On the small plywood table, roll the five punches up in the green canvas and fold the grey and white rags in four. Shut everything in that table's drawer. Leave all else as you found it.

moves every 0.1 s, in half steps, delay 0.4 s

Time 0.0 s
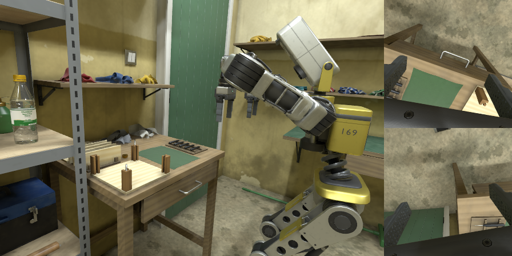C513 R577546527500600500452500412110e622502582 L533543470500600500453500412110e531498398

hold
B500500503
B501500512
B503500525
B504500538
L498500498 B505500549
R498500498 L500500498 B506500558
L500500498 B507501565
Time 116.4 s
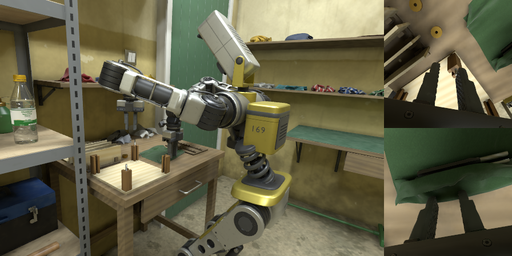C513 R479596497500600499548501588029e519512550 L432563490500600500600500507024e440506418

R489494505
R489492505
R489492505
R487496507
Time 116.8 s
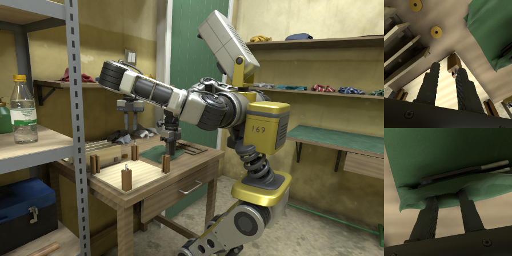C513 R476596498500600499548501587029e519513549 L432563490500600500600500507024e440506418

R487498507
R487500507
R487500507
R487500507
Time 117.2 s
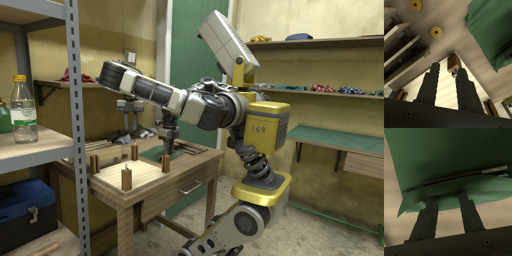C513 R474594500500600499548501588029e519513549 L432563490500600500600500507024e440506418

R487500509
R487500509
R487502507
R489504505
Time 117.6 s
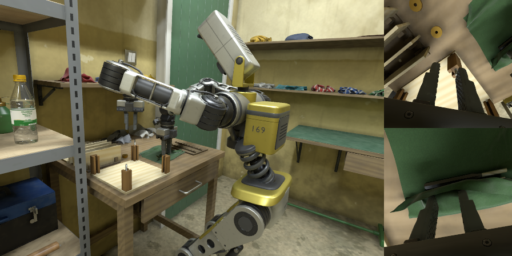C513 R471594501500600499548501588029e519513549 L432563490500600500600500507024e440506418

R489508507
R489510507
R489510505
R489510505
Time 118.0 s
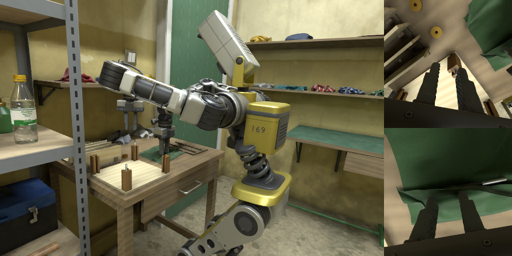C513 R469594502500600499548501588029e518514549 L432563490500600500600500507024e440506418

R491512505
R491510505
R491512505
R489514505
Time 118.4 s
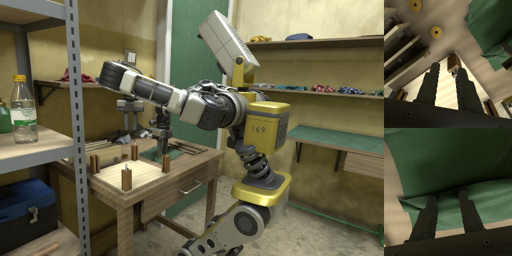C513 R466596504500600499548500588029e517516548 L432563490500600500600500507024e440506418

R491512505
R491500505
R494498503
R494500503
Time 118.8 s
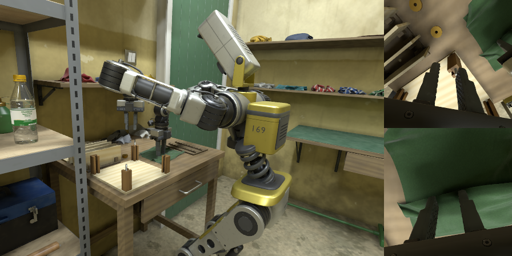C513 R464598505501600499548500588029e516518547 L432563490500600500600500507024e440506418

hold
hold
hold
R500488500500500500540
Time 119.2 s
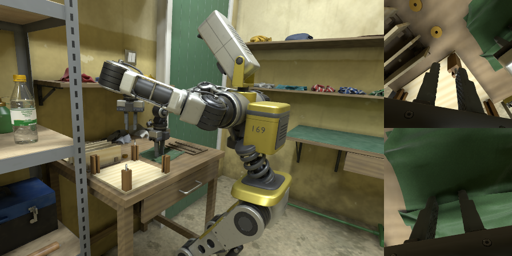C513 R463598506500600499548500588029e516519547 L432563490500600500600500507024e440506418

R500476500500500500540e502480498
R500468502500500500540
R500466502500496500510
R502474500500486500500
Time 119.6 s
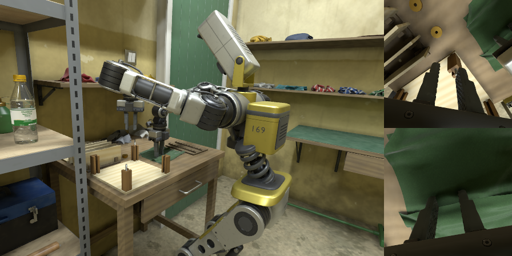C513 R462598506500600499548500588034e516518547 L432563490500600500600500507024e440506418

R506484499500478500500
R508492497500474500500
R508494497500472500500
R508496497500472500500
